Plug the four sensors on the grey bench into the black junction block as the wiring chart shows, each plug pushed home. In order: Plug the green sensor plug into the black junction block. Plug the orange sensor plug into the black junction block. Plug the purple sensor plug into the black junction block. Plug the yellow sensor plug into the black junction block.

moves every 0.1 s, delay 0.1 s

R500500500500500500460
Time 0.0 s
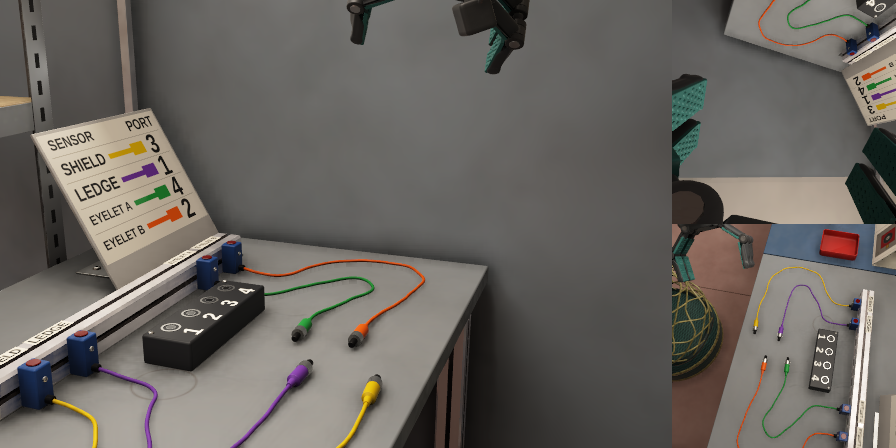C516 R523506432491562578402479506112e622439455

R498502500502497499460
R494505501505493498460
R489510502508489497460
R484514502510485496465
R480518504513481494500
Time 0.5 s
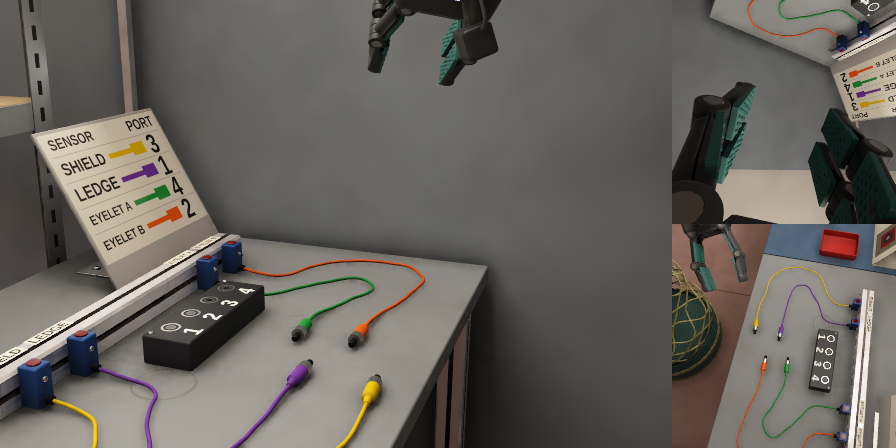C516 R518510433481553583402484488033e619440454

R479520504514478492500
R478521504515476491500
R479520504515476490500
R479521504514477488500
R480521503513477487500
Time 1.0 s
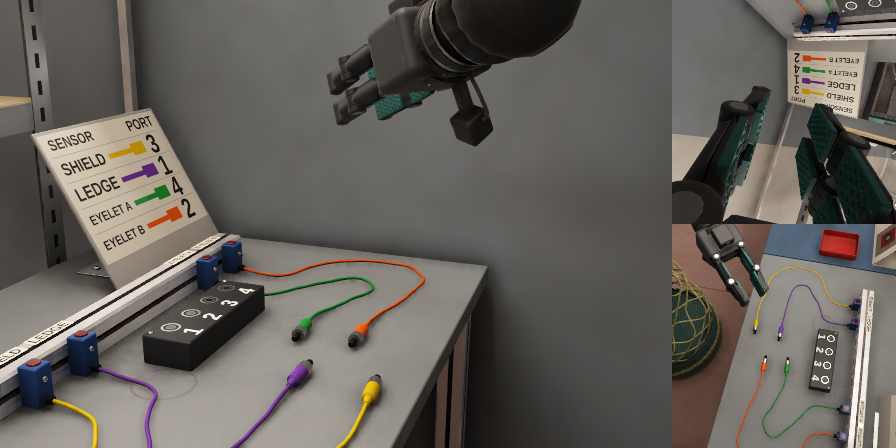C516 R506522435454536581415510448034e614442455

R481521502512477486500
R482520502511477484500
R483519503511478484500
R483519503510478483500
R485519504510478483500
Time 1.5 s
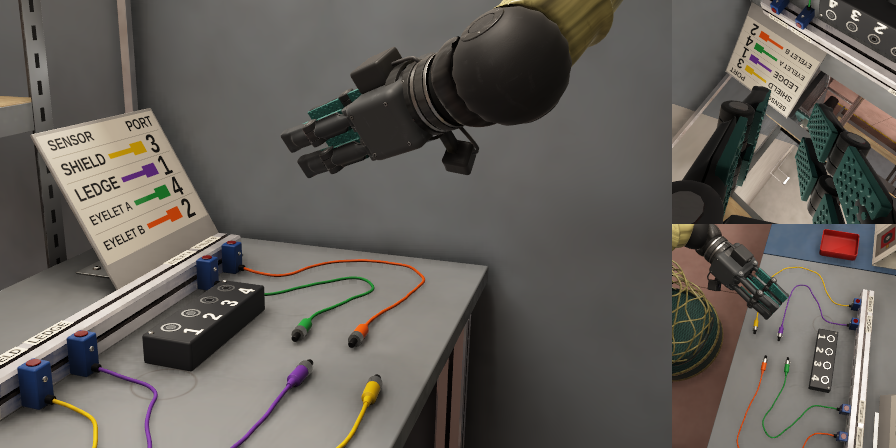C516 R496533437434537565451545425033e615445459

R487519504509477482500
R489519505508478482500
R491519506508478482500
R493521507507477482500
R495522508506477482500
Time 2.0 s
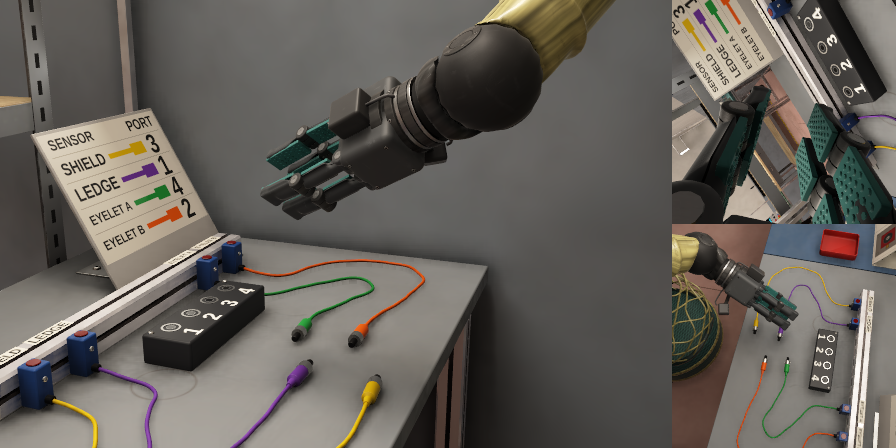C516 R490544440426552543502566425033e620445462

R497522509505477482500
R498521509503476483500
R500520511501474487500
R501519515498473490500
R503518519495475493500
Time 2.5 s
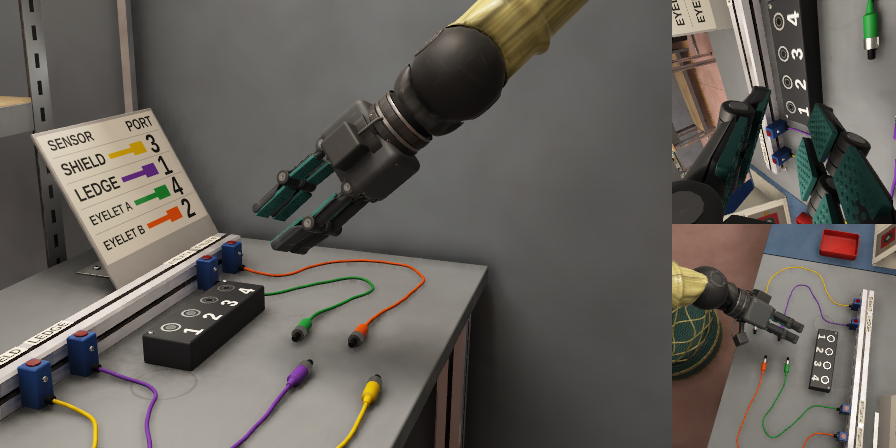C516 R489556446430570511553562442033e622440456

R504515518493478497500
R506515517491480498500e479493481
R507516518486481496500e477505496
R508518519481481493500e474516509
R506516517478483491500
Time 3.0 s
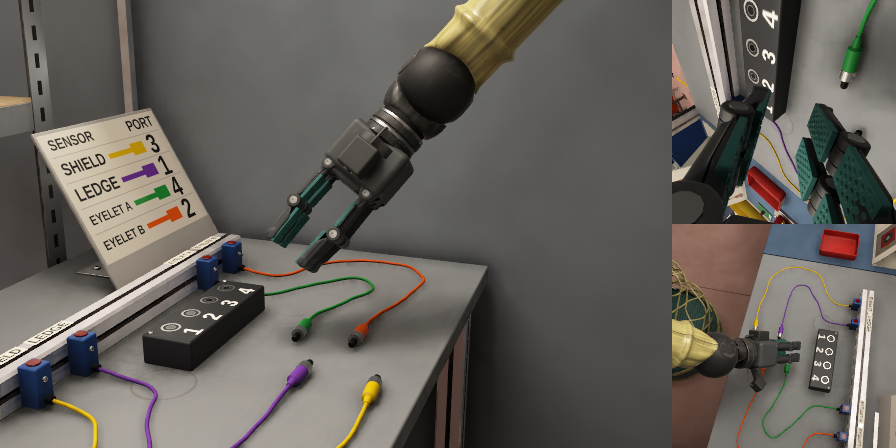C516 R492565456438572469577547456033e611439450

R504513514477485490500
R502511513476486490500
R502511513476487489500
R503511512478488489500
R502509509480490491500
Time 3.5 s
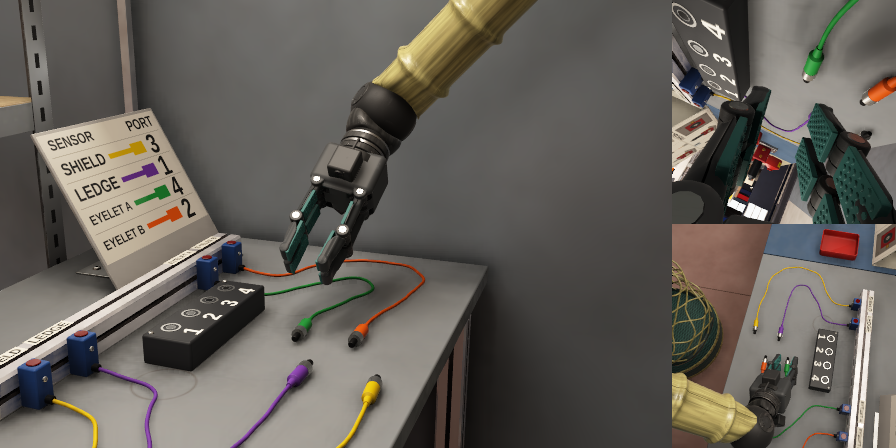C516 R495571464468556424594510467033e594458462

R501506506485493493500
R500504504489496495500
R499503501493498497500
hold
hold
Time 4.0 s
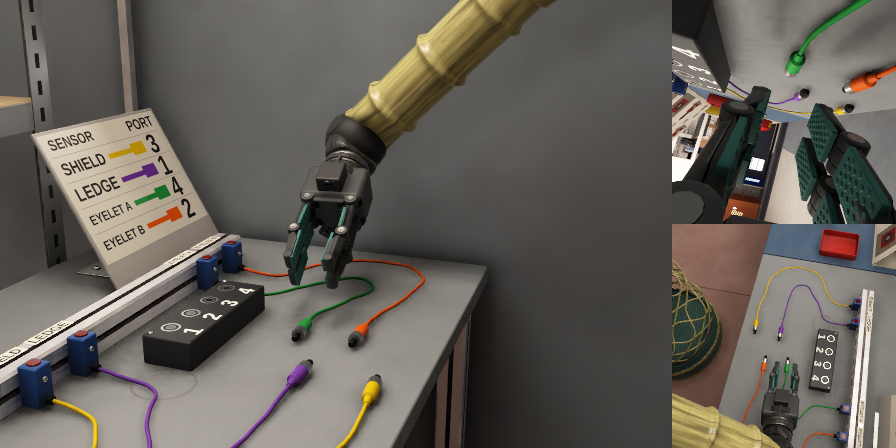C516 R495573466476547415596500472033e589470468

hold
R500499499
hold
R500499498
hold
hold
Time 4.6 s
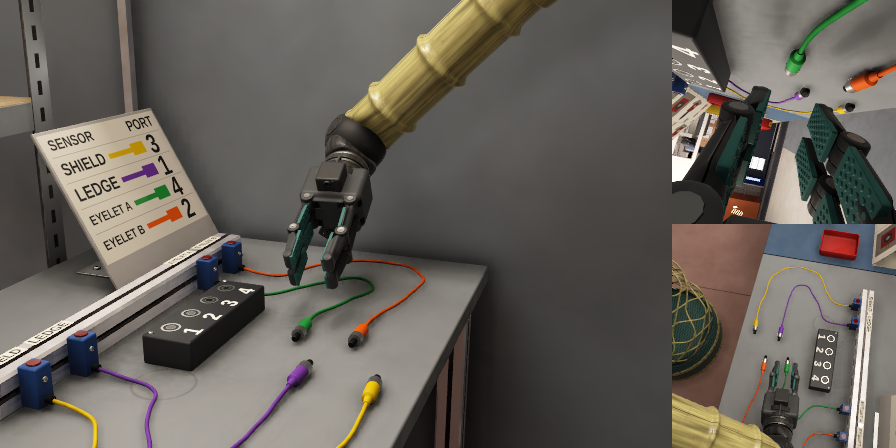C516 R495573466476547415596500472034e589469468

hold
R498506495
R496512489500499500500
R495517486
R496519488
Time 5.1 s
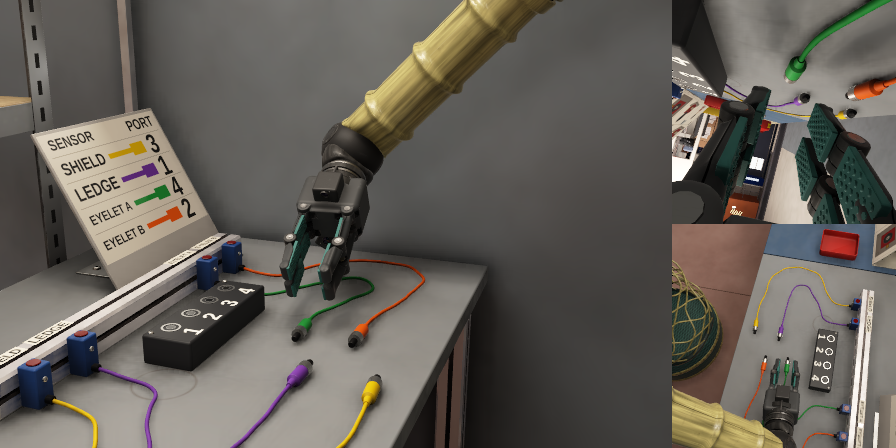C516 R493578461476547415596499473034e587471467

R498518492
R499514495
R499509497
R500505498
R500503499
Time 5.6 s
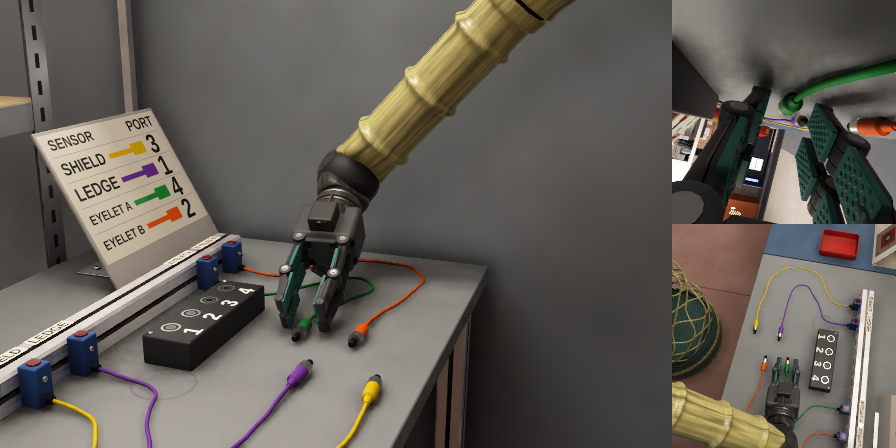C516 R493584460476546415596500473034e584475468

hold
hold
R500502499501500500467
hold
hold
hold
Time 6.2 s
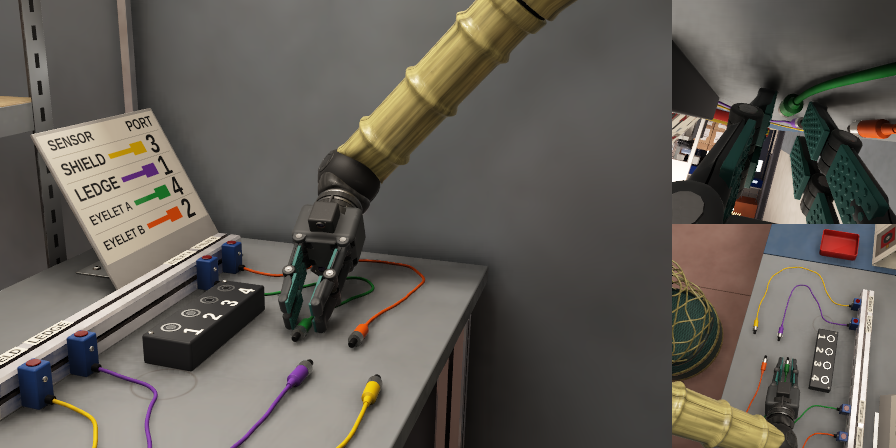C516 R492584460476547415596501473013e584475468

hold
hold
R500492500
R500482501501501501500
R501477500506505506500e518473492
R502477499513508511500
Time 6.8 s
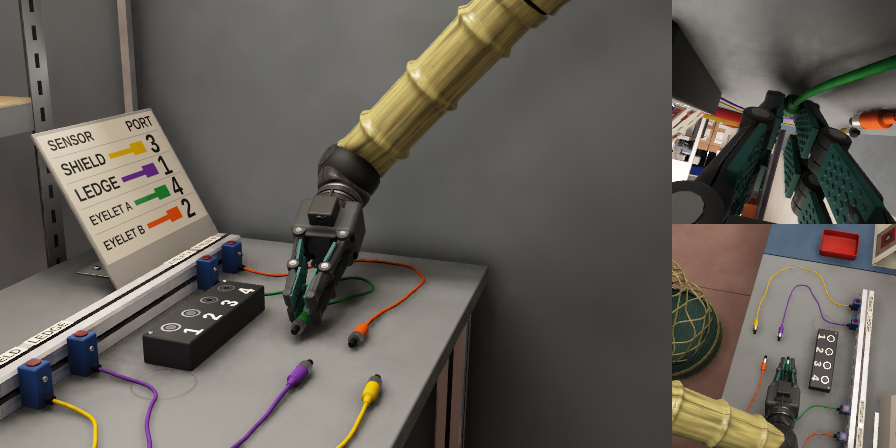C516 R492580460473548416596503471013e588469467

R501477499518505515500
R498477501521501516500
R496480502523499516500
R495482502525497515500
R495483502525495513500
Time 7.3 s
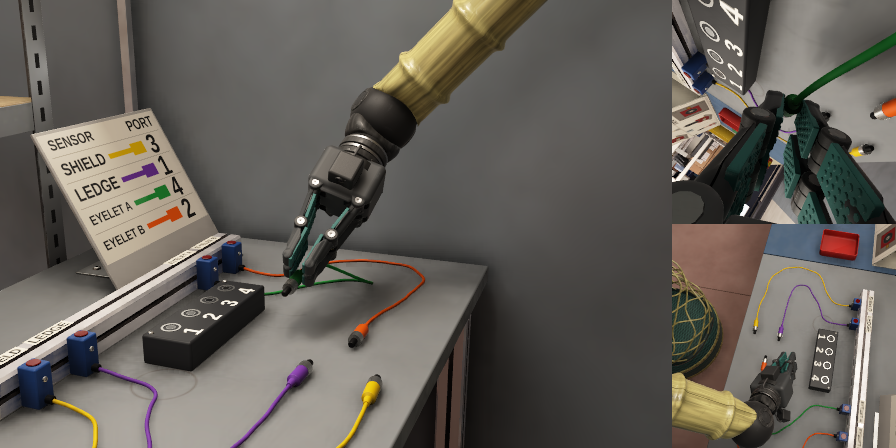C516 R491567460452565442587544478013e604451460

R494485503525493512500
R492487503525491511500
R491488505524488509500
R490490506523486508500
R489492506522484507500
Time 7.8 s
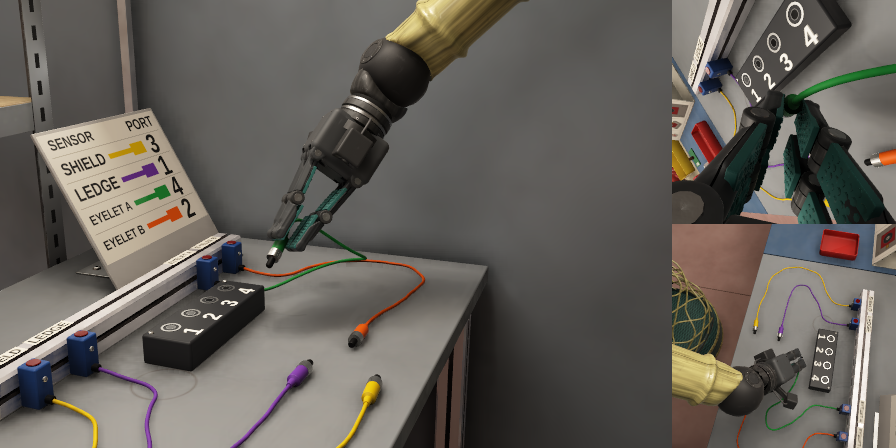C516 R488561463447576463577562515013e608442452

R489493507522483506500
R489494508522483505500
R488496507522483504500
R488498506523484503500
R488500505525486501500
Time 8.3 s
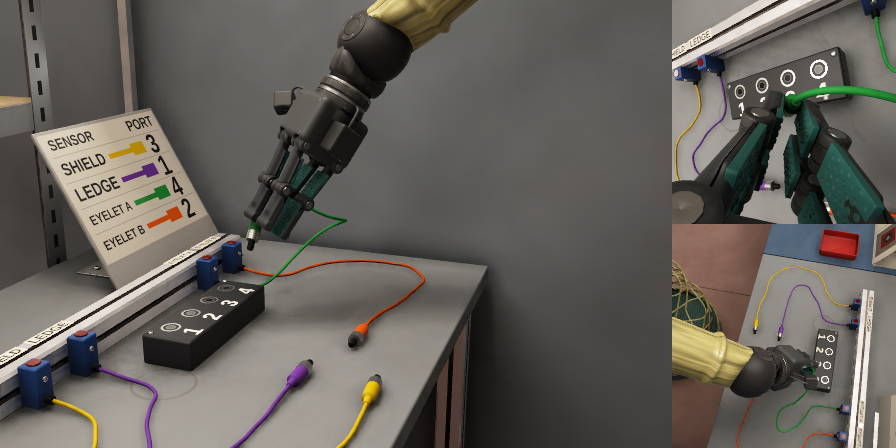C516 R481558467448583481556550566013e603439446

R489502504526487500500
R489505503526488498500
R489509503525489495500
R490512502522490494500
R492513501517491494500
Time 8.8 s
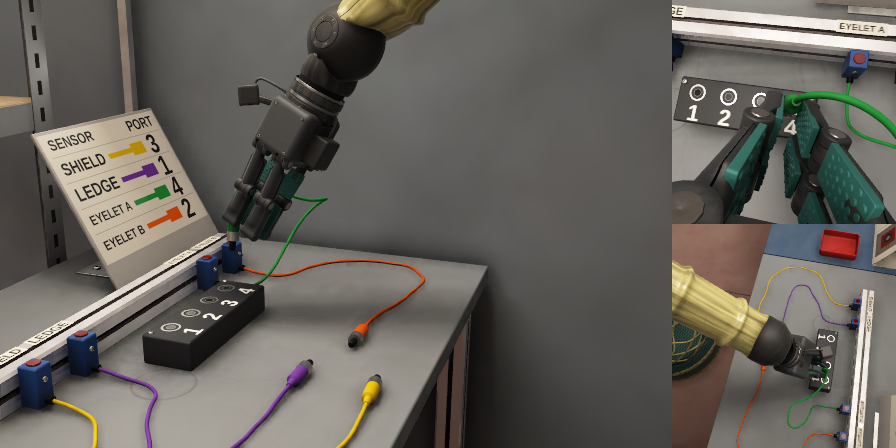C516 R475561469453588507540514590013e587436424

R496516501510495496500
R499518502
R500512501
R500503500500501500500
hold
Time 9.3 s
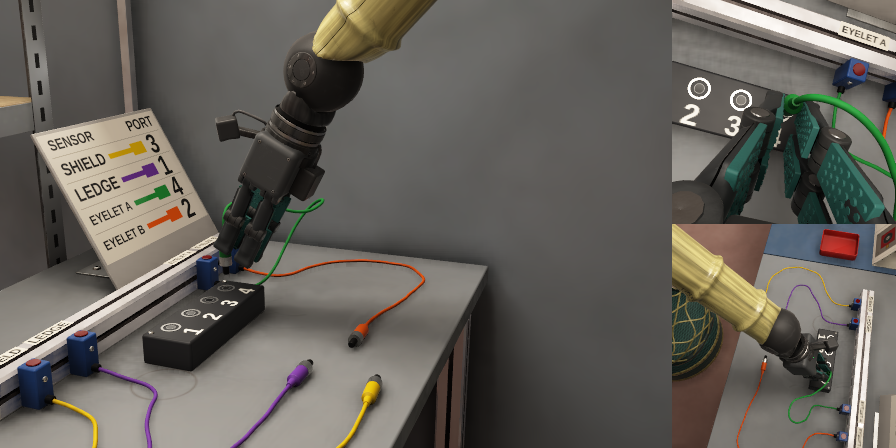C516 R473568470456589516535501594013e580438420

hold
hold
hold
R500500500
R500501500
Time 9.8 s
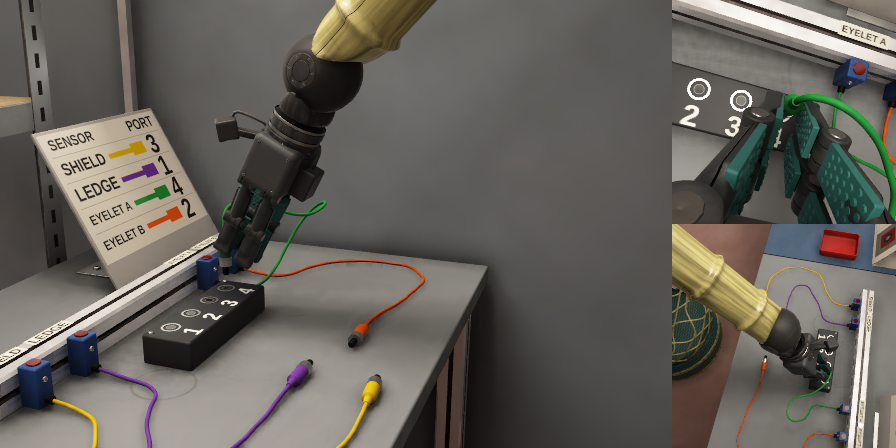C516 R473568470457589516535501594013e579438419

hold
R501500500
hold
hold
hold
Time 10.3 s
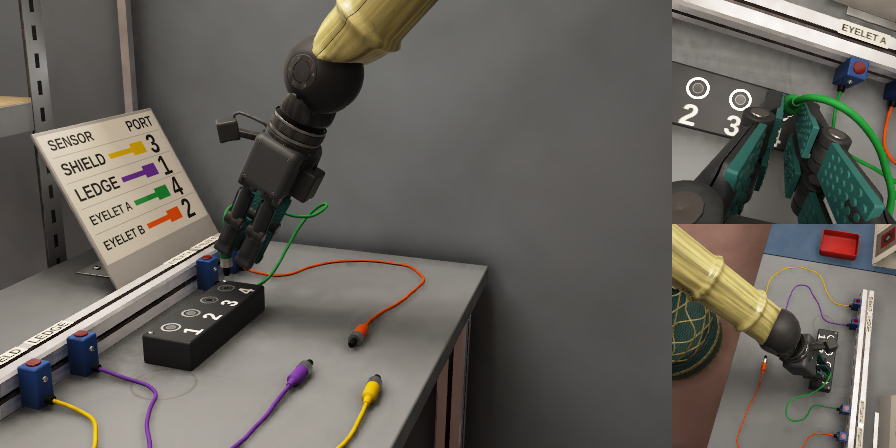C516 R473568470457589516535501594013e580438420

R499504500500499499500
R498508500
R499509500
R500506499
R500504499
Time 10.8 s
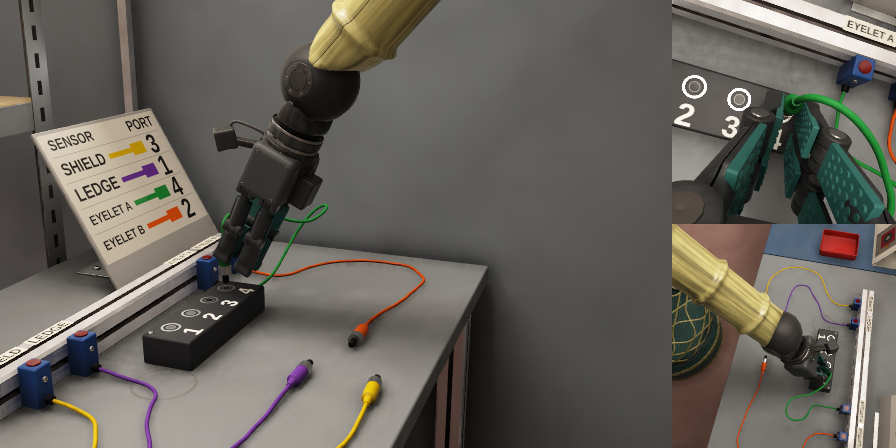C516 R473572470457589515535500594013e578440421

R500503499501500500500
R500505500
R500506500
hold
hold
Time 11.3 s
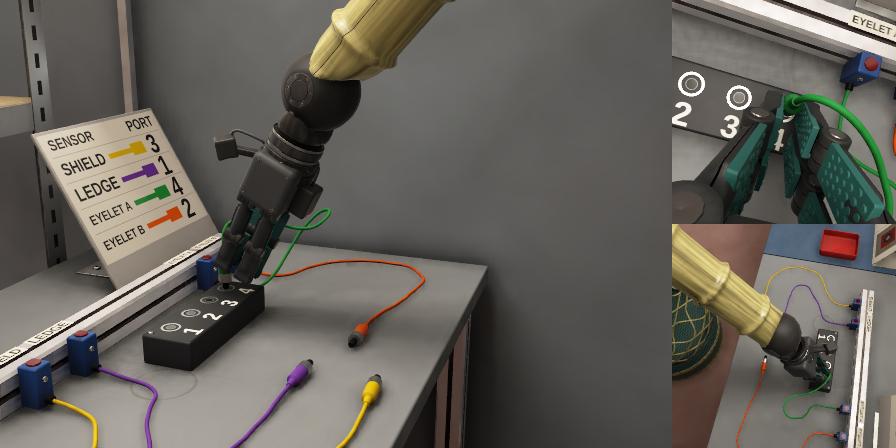C516 R473574470457589516534500594013e577441421

hold
hold
hold
R500506500499500498500
R500510500499500497500
R500512500499500497500
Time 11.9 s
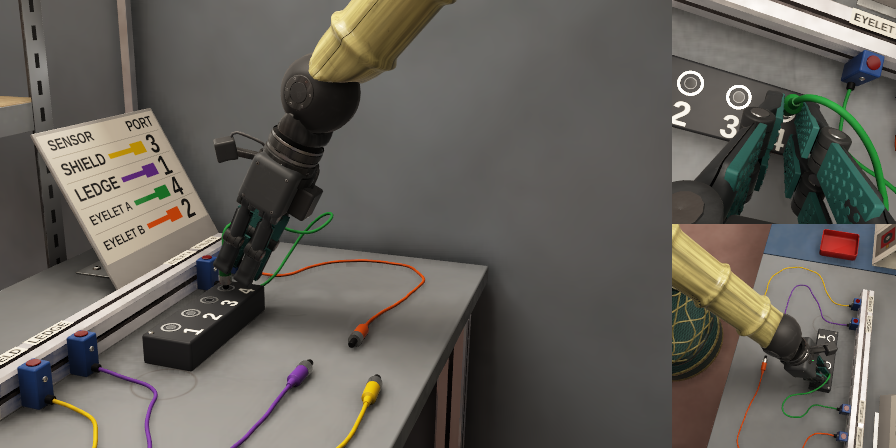C516 R473575470458589516534500594013e576442421

R500514500499500496500
R500514500
R501512500
R501508500499500498500
R501504500499500498500
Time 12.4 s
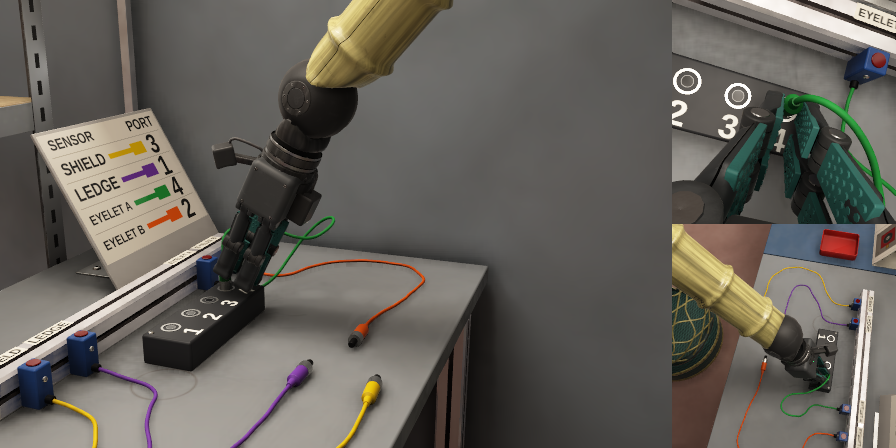C516 R473576470458590516534500594013e575442421

R500501500499500499500
R500499500500500500500
hold
hold
hold
hold
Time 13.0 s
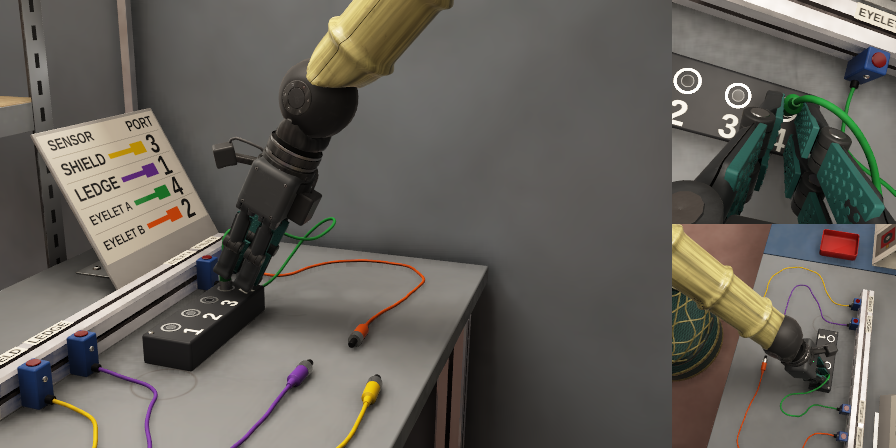C516 R473576470458590515534500594013e576442421

R500499500500500500512
hold
hold
hold
R504496498
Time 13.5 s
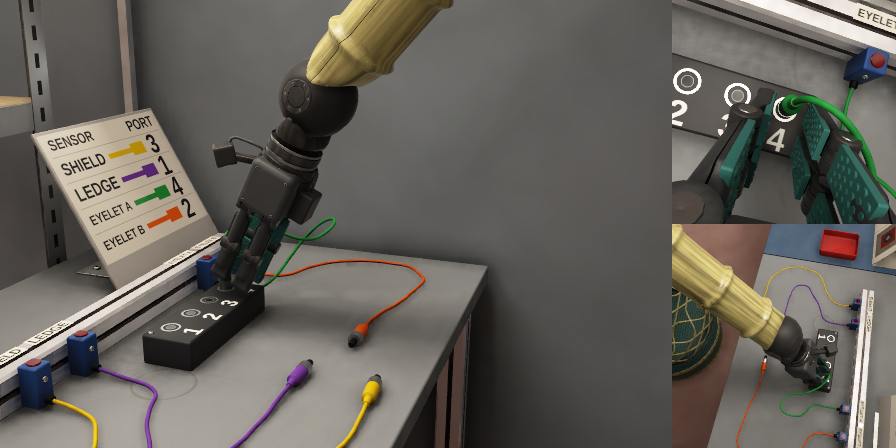C516 R473575470458590515534500594025e576442421

R510490496
R519484494499501500509
R529479491497502501500
R536479490491504502500
R539483490483508503500
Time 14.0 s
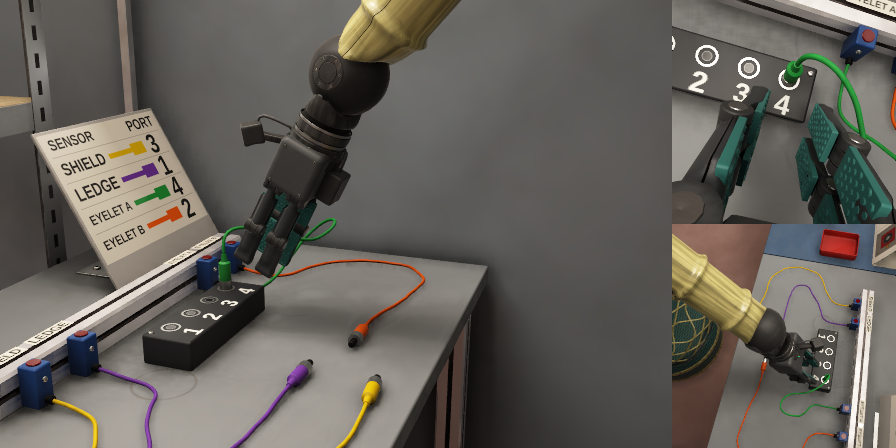C516 R485567466457590511538506592034e590433422

R535489491477511502500e549493538
R529494493475513500500e539500537
R522497493475514497500e528505531
R519499494476515495500e519507524
R516500496477516494500
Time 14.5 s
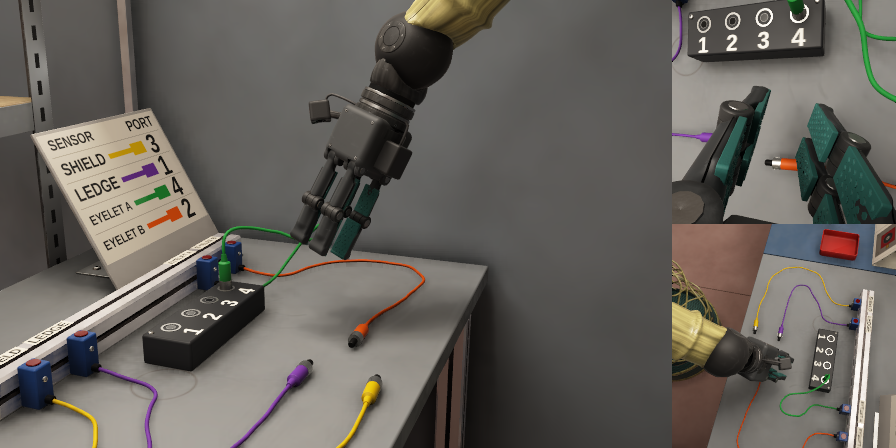C516 R500563462457589483559541570034e609432439

R514500497477517492500
R511501498478517491500
R510502498478517491500
R509503498479516491500
R508503500479516490500
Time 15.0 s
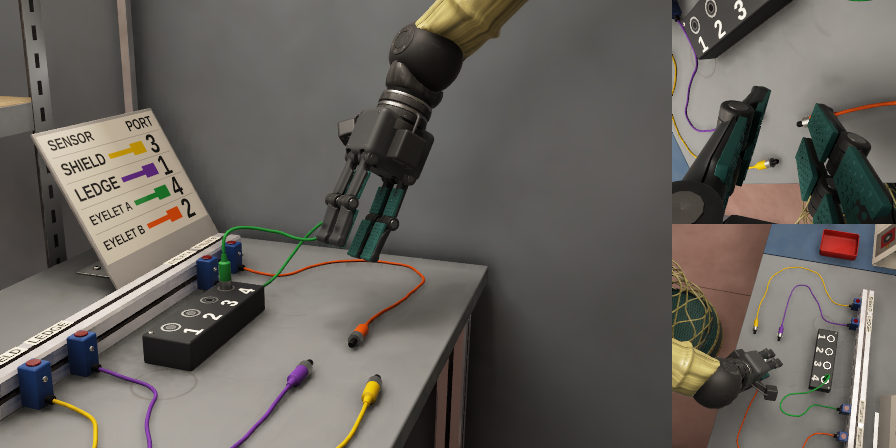C516 R507564461462583460582551527034e611436446

R506504500478515490500
R505505500478514490500
R505506501478513489500
R505507502478512488500
R504509502477511488500
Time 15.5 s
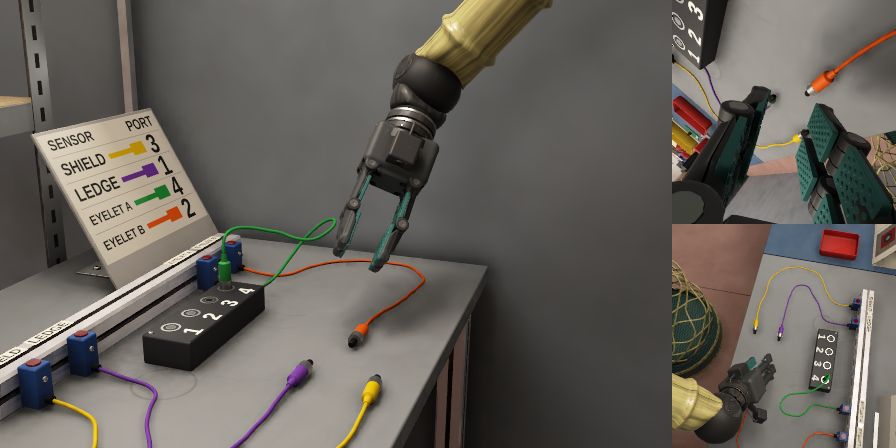C516 R510567462465568435593531481034e607444454

R504511502476510487500
R503513502478508488500
R502515501480506489500
R501516499485504491500
R500517497491502495500
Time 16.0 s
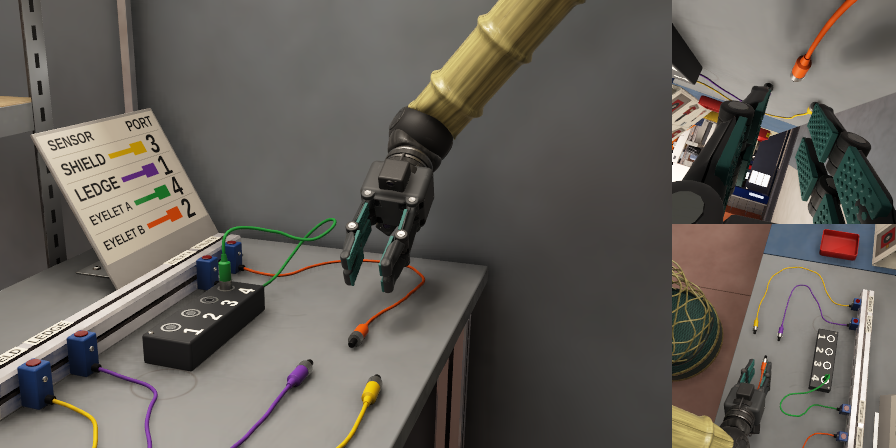C516 R511575462468548419593501464034e601458466

R500513496496501498500
R501506498
hold
hold
hold
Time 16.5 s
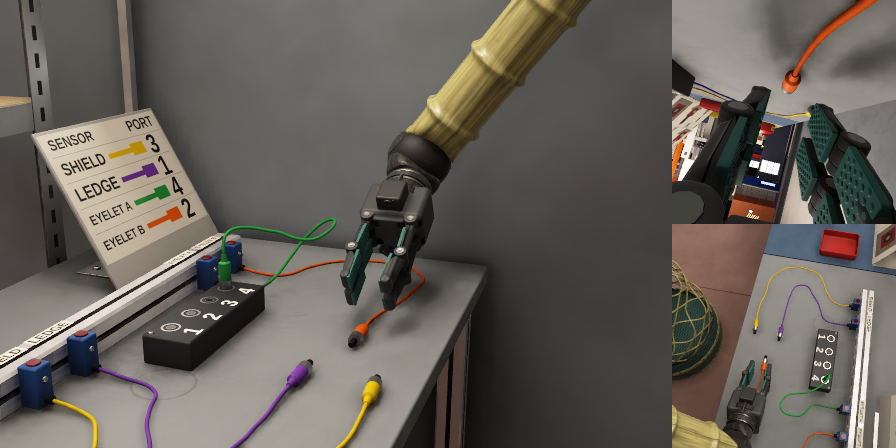C516 R512578462468547418593500463034e600461467

hold
hold
R499499499
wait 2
R500500499
hold
R500500498
R498503494500498500500e493502498
R496507490500497500500e488504497
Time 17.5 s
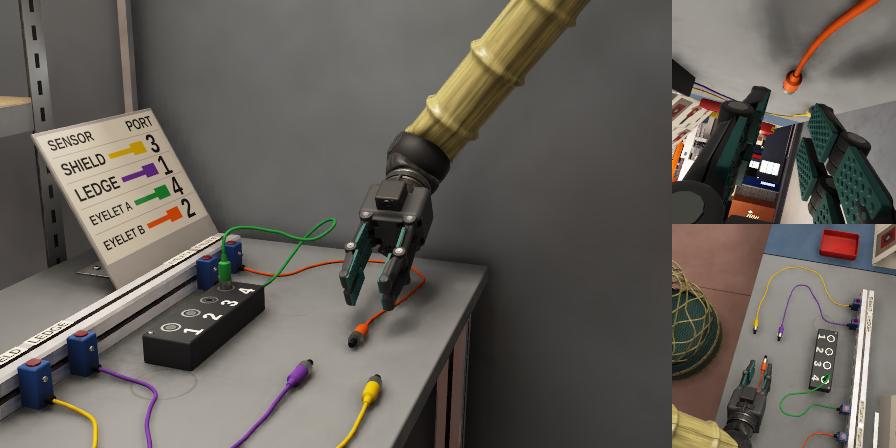C516 R511578461468547418593500464034e598462467

R494512487500497500500
R495514487500497500500
R497511492
R499508497
R500504499
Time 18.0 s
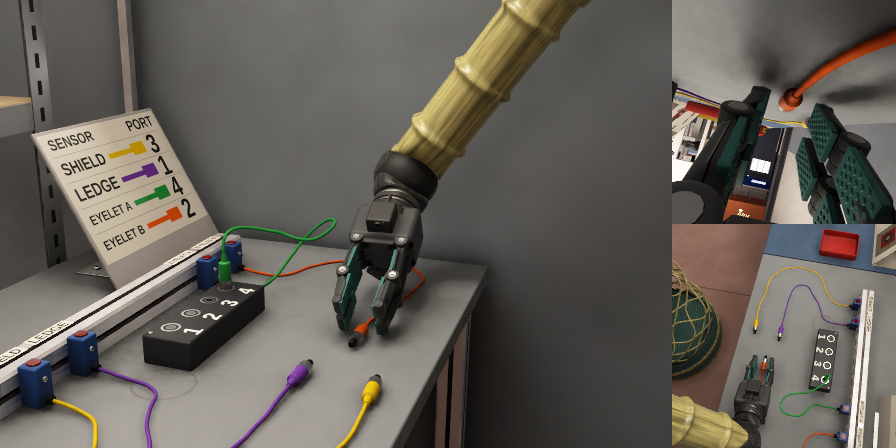C516 R509584456472547416595500468034e593465467

hold
hold
R500502499500500500466
hold
hold
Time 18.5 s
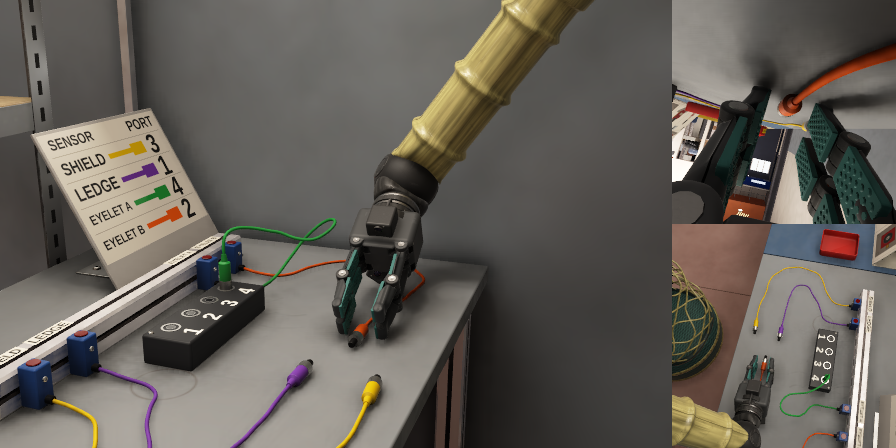C516 R509584456471547416595501468022e594465467

hold
hold
R500501499
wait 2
R498491499
R497481499502501501500
